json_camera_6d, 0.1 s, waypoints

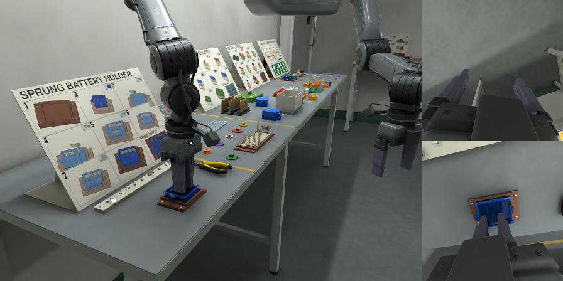R -65 102 766, 1 94 34, 48 -30 83, 22. L 475 70 858, 1 94 34, -92 14 -37, 94. Base. Camera 400, -1 -94 -34
{"right": {"position": [-0.065, 0.102, 0.766], "rotation": [-0.879, -0.155, 0.451, 0.477, -0.299, 0.827], "gripper": 0.022}, "left": {"position": [0.475, 0.070, 0.858], "rotation": [0.395, 0.309, -0.865, -0.918, 0.142, -0.369], "gripper": 0.094}, "base": [0.000, 0.000, 0.000]}

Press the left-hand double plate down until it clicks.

{"right": {"position": [-0.065, 0.103, 0.766], "rotation": [-0.877, -0.156, 0.454, 0.480, -0.298, 0.825], "gripper": 0.022}, "left": {"position": [0.475, 0.070, 0.859], "rotation": [0.396, 0.310, -0.865, -0.918, 0.142, -0.369], "gripper": 0.094}, "base": [0.000, 0.000, 0.000]}
